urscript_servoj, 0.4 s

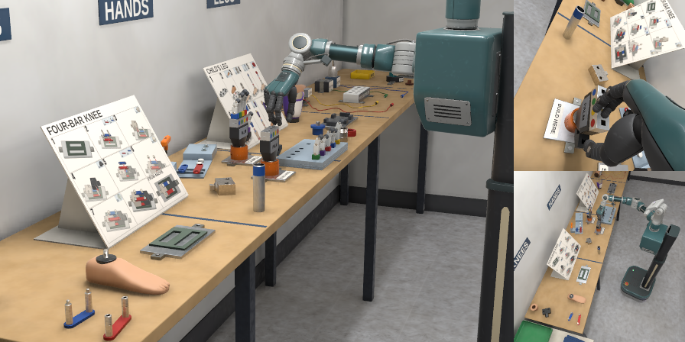R joints 76 40 -69 62 110 -80 -68, 630 -178 941, 1 2 -100, 7 100 2, 41, tips 15 19 124, 24 75 125, 6 75 125, -10 40 65, -22 40 57. Torso joints 670. Base. Camera -579 1755 1408, 54 -80 -26, -83 -56 0
servoj([1.3305, 0.7012, -1.2075, 1.0832, 1.9164, -1.3980, -1.1945])
rq_move(145)
set_thumb([0.015, 0.019, 0.124])
set_index([0.024, 0.075, 0.125])
set_middle([0.006, 0.075, 0.125])
set_ring([-0.010, 0.040, 0.065])
set_little([-0.022, 0.040, 0.057])
set_torso([0.670])
set_base([0.000, 0.000, 0.0000])

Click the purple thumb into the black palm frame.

servoj([1.2408, 0.9754, -1.2105, 1.4056, 1.7795, -1.0595, -0.6748])
rq_move(143)
set_thumb([0.015, 0.018, 0.124])
set_index([0.023, 0.076, 0.126])
set_ring([-0.010, 0.040, 0.066])
set_little([-0.022, 0.040, 0.058])
set_base([0.000, 0.000, -0.0008])
